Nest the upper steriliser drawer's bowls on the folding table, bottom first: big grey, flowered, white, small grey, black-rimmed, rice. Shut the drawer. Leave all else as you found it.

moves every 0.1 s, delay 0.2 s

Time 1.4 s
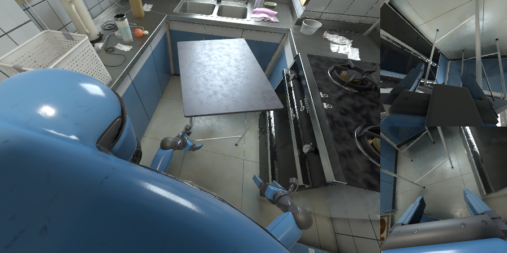C559 R595687280502576565594520474094e530648195 L510684336555570545436501577094e450644235 E534559

B501493518
B503486534
B503480549
B503477557
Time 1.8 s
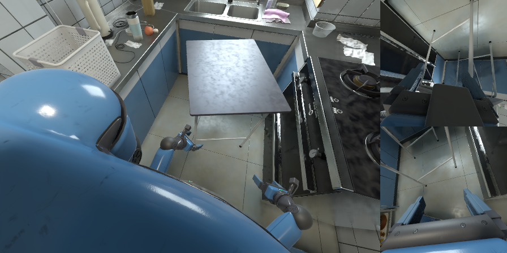C559 R595687279501576565594520474094e530648194 L510685335555570545436501577094e450644234 E534559

B503477559
B504479553
B503484542
B501491525
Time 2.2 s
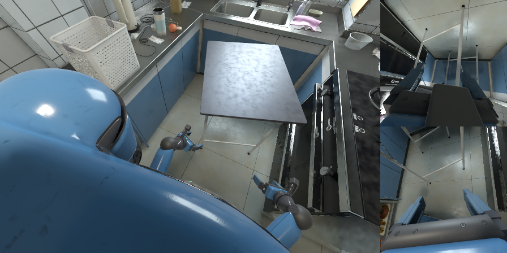C559 R595687280501576565594521474094e530648195 L509684336555570545436501577094e449644235 E534559

hold
hold
hold
hold
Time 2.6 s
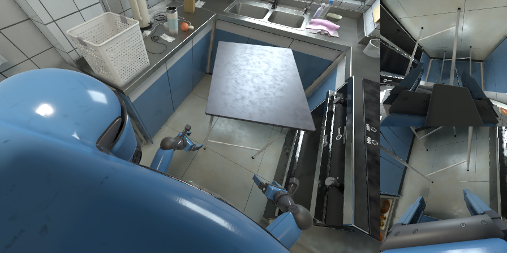C559 R595687279501576565594521474094e530648195 L509684336555570545436501577094e449644235 E534559

hold
E494499
E473497
E441493
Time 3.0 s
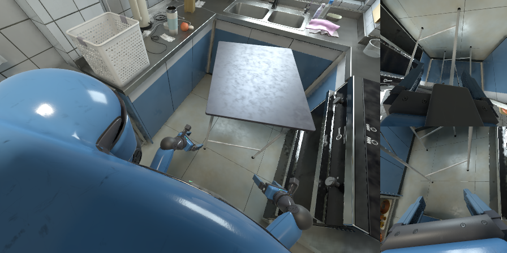C559 R595687280501576565594521474094e530648195 L509684336555570545436501577094e449644234 E533559

E408489
E383486
E373484
E379485
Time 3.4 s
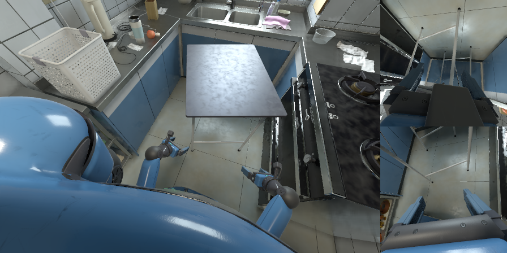C557 R573688308480576562598521507094e540649206 L474685332537570561414501551094e451645216 E514557

E401488
E435492
hold
hold
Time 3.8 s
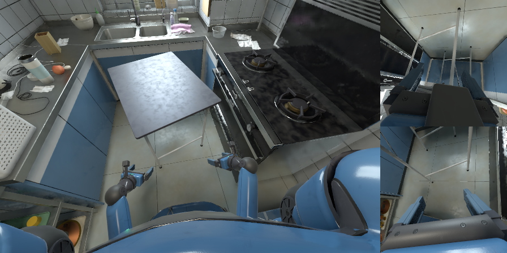C554 R531689331454576546584521550094e547650225 L431686308506570571400501507094e462646195 E488553

hold
hold
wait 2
R499493511507493497500 L497495501498503509500
R499485523515486493500 L493489503497506519500
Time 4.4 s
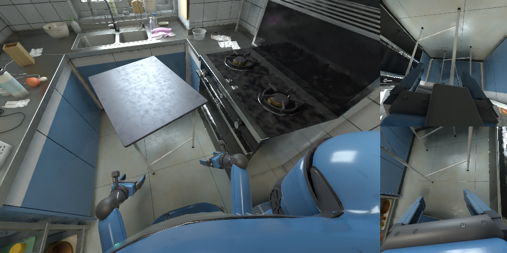C553 R526689332452576544582521554094e547650227 L427687305503570571400501503094e463646193 E485553

R498479532521482490500 L489480506497508527500
R498475537525479487500 L486471509497508532495
R498471539527478486500 L486460511499507535500
R497469539528478485494 L487452514502506536486
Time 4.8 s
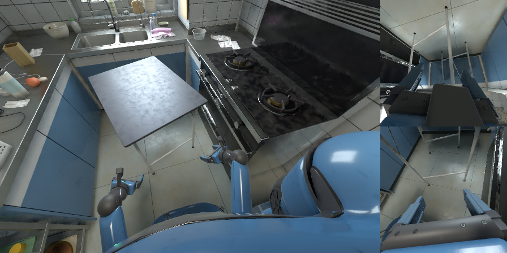C553 R525682343451570551569496572094e548653236 L423680307487572569405470513094e456647192 E485553

R497468537528479483500 L490451523503505536500
R497466536528481483489 L494454533504504535490
R498465535528482482500 L501460540505502532500
R498464533529482481496 L509463544506502529491
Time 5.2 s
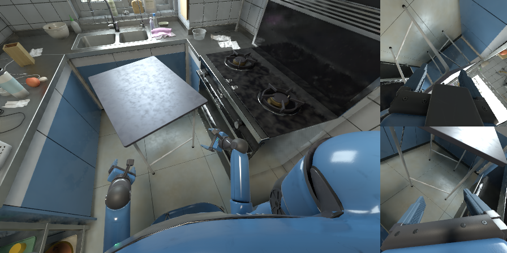C553 R524668360448559562536449578083e549654248 L419660316458554573436425519073e445650198 E485553

R498462532529483481500 L517463542507502526500
R498461530529485481496 L523461536508501523495
R498459529529486480500 L527461530508500520500
R498459527529487479496 L528463525508501518500
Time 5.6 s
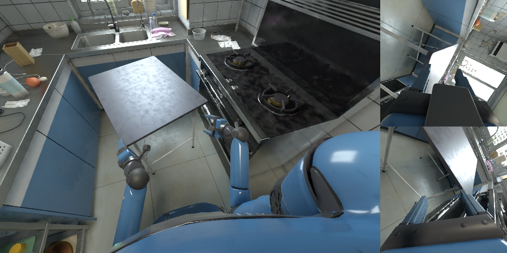C553 R523652375445545570498415552075e550654260 L424643334443525578474404512056e443654216 E485553

R498458526530488478500 L524470518506501514500
R497457524530489478496 L518479511505500509500
R497455522530490478500 L510489505503500505500
R498455520530491477495 L503496501
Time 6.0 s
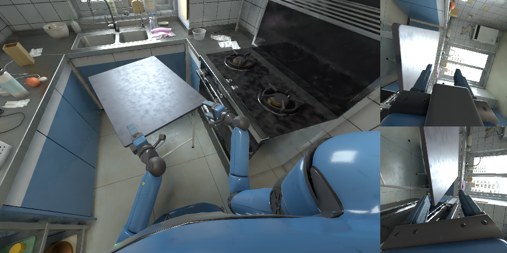C553 R522634387443530576461408507067e551653272 L435628343440503580497400502056e445654227 E485553

R498456519530493477500
R498460517530494477496
R497475512529494475500
R497492509527495473500
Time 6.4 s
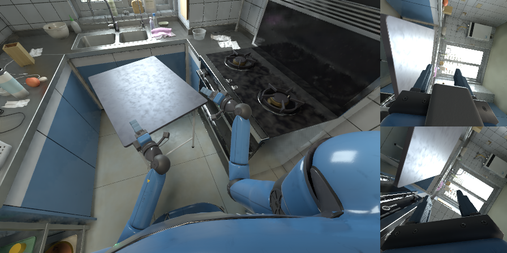C553 R521615396441515579434434464058e551650284 L437627344440500580500400500056e445654227 E485553

R496502506526495471500
R497508505525496471500
R497510505525497471500
R497511505525497471497
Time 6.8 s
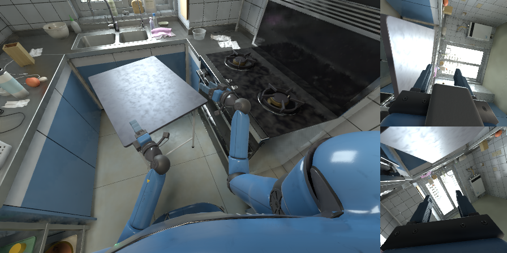C553 R520611399439508579421486440058e551649285 L437627344440500580500400500056e445654227 E485553

R498511505526497471500
R499511505526498471500
R499511505525499471500
R499512505525499471500
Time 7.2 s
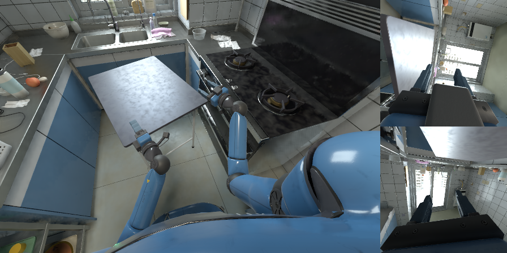C553 R519616402438504579430543443055e551649284 L437627344440500580500400500056e445654227 E485553

R499512504525499471500
R500512504525500471500
R501512505524500471500
R501512504523501473500
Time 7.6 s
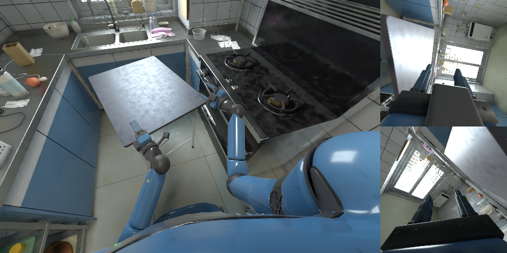C553 R518622404438502579460586467055e551650283 L437627344440500580500400500056e445654227 E485553

R501509503519501478500
R500507502513501484500
R500504502507501491500
R500501500
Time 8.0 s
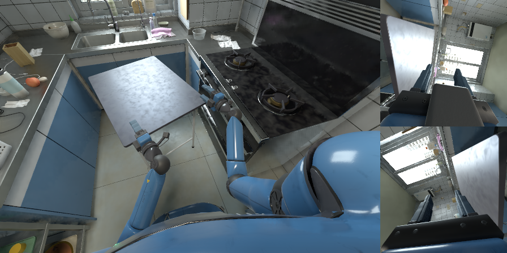C553 R519626406439500580495600497055e551650283 L437627344440500580500400500056e445654227 E485553

hold
hold
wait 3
R499499500 L499500500
hold
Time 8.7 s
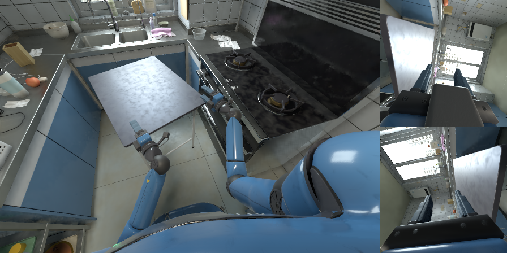C553 R519627406440500580500600500055e551650282 L437627344440500580500400500056e445654227 E485553

hold
hold
R500501500 L500501500
R500506500e500506501 L500505500e500506500
R500513500e500513501 L500512499e500514500
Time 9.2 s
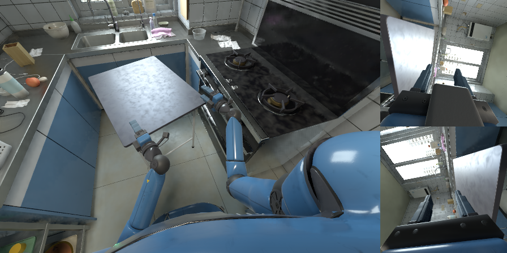C553 R518627406440500580500600500055e551650283 L437627344440500580500400500056e445654227 E485553

R500519500e500519500 L500518500e500519500
R500523500e500520499 L500523500e500520499
R500524500e500520499 L500525500e499520498
R500521500e500520500 L500522500e500520499
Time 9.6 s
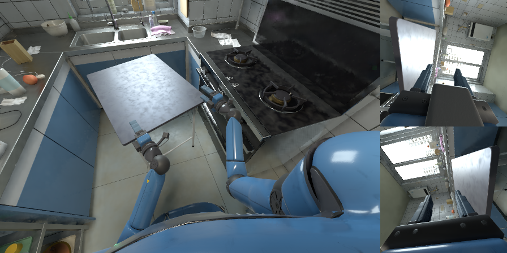C553 R518628406440500580500600500055e551650282 L437628344440500580500400500056e445654227 E485553

R500519499e500520500 L500519500e500520500
R500519500e500520500 L500519500e500520500
R500520500e500520501 L500520500e500520500
R500520500e500520501 L500520500e500520500
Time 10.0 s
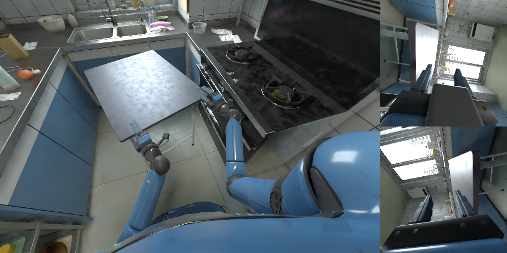C553 R518628406440500580500600500055e551650282 L437628344440500580500400500056e445654227 E485553

R500519500e500520500 L500519500e500520500
R500520500e500520500 L500519500e500520500
R500520500e500520500 L501520500e500520500
R500519500e500520500 L501519500e500520500
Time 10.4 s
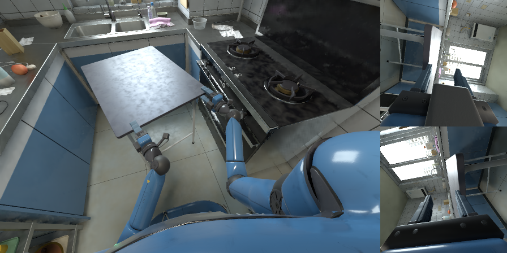C553 R518628406440500580500600500055e551650282 L437629344440500580500400500056e445654227 E485553

R501518500e500520501 L500518500e500520500
R500517499e500520501 L500517500e500520500
R500513499e500519502 L500513500e501520502
R500507500e500512502 L500507500e500512501
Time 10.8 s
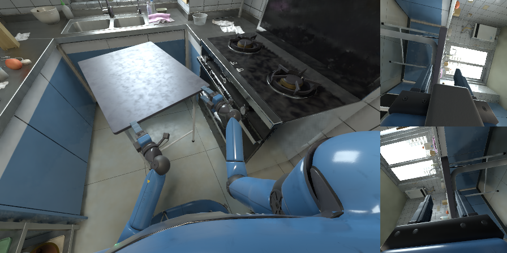C553 R519628406440500580500600500055e551650282 L437628344440500580500400500056e445654227 E485553

hold
hold
hold
hold
